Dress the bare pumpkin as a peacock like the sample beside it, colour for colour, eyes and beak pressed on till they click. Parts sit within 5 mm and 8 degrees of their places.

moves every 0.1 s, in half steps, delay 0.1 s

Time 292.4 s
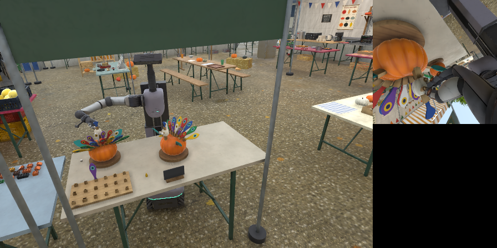C525 R313676620546506412575551543005t512528604i519541604m505549605r491536547e318654709

R502504497492496495500
R504510493485494490500
R504516490477492488500
R504516490477492488500
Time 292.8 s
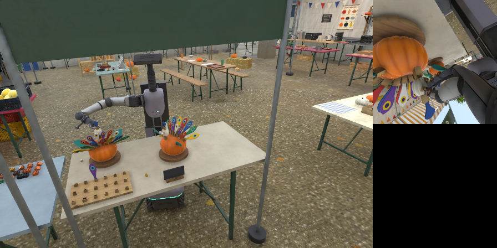C525 R313677619549497413576550541005t512528604i519541604m505549605r491536547e318656708

R503510492484494492500
R503504495
hold
hold
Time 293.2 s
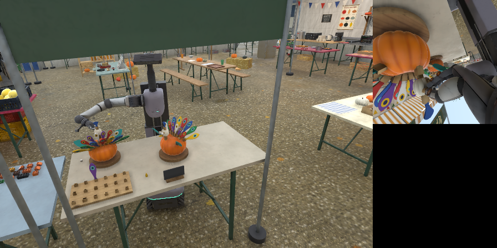C525 R313678618551489415577550539005t512528604i519541604m505549605r491536547e317657706

R503500499500498500500
R501500498497490498500
R500500496495482497500
R503500492495484497500
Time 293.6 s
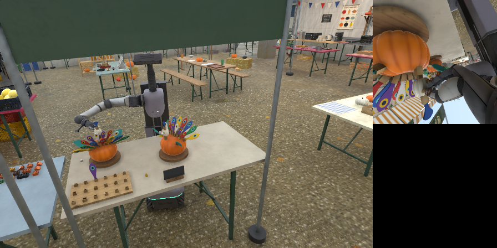C525 R314678618554488416576550541005t512528604i519541604m505549605r491536547e317657705

R506500490
R509498489
R510498488
R510498488
